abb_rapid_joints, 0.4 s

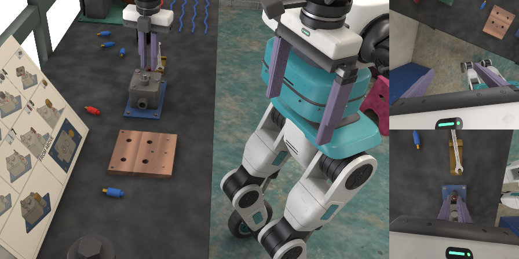R joints 91 61 -86 115 -88 94 3, 410 -275 83, 0 0 -100, -77 64 0, 19. L joints -25 125 54 103 127 -103 41, 370 310 305, 0 0 -100, 0 -100 0, 128. Torso joints 340. Base. Camera 802 740 727, -37 -68 -63, -90 44 6
T_ROB_R: MoveAbsJ [91.2,61.3,-86.2,114.8,-87.5,94.1,3.3], vmax, fine, tool0;
T_ROB_R: g_MoveTo 18.7;
T_ROB_L: MoveAbsJ [-24.6,124.8,53.7,103.0,127.0,-103.2,40.7], vmax, fine, tool0;
T_ROB_L: g_MoveTo 128.0;
Set_torso [340.3];
Set_base [0.0,0.0,0.0];

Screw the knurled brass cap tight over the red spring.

T_ROB_R: MoveAbsJ [93.3,58.9,-85.3,105.4,-87.7,90.5,9.9], vmax, fine, tool0;
T_ROB_R: g_MoveTo 49.7;
T_ROB_L: MoveAbsJ [-24.7,124.8,53.7,103.1,127.0,-103.1,40.7], vmax, fine, tool0;
Set_base [-0.1,0.0,0.0];
